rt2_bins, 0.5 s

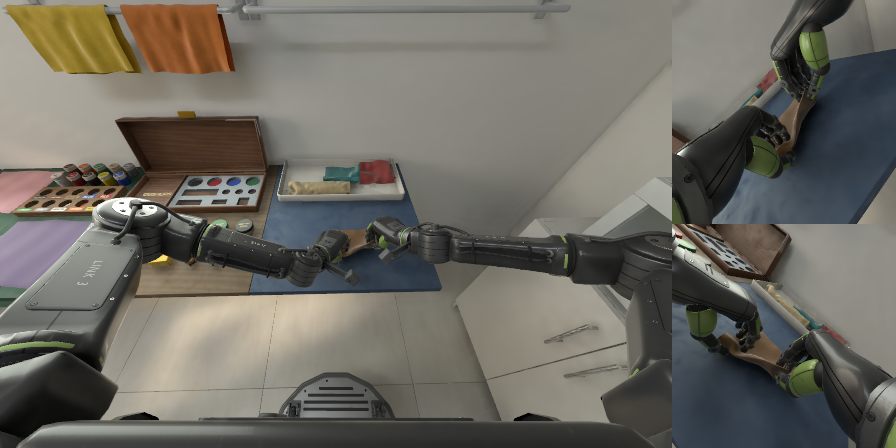R 500 -109 849, 19 23 -96, 88 40 27, 2, tips 16 41 122, 21 59 125, 4 58 124, -13 55 121, -28 56 109. L 479 -17 820, 25 -17 -95, -88 37 -30, 18, tips 16 -33 123, 21 -66 125, 4 -67 124, -12 -65 121, -28 -67 109. Base. Head 0 49. Camera 102 -1 1390, 66 0 -75, 0 -100 0

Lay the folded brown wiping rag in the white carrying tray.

0 128 128 128 128 128 128 255 128 128 128 128 128 128 128 128 128 128 128 128 128 128 128 131 128 127 128 128 128 241 128 126 128 128 131 128 128 130 128 128 132 128 128 132 128 128 128 128 128 128
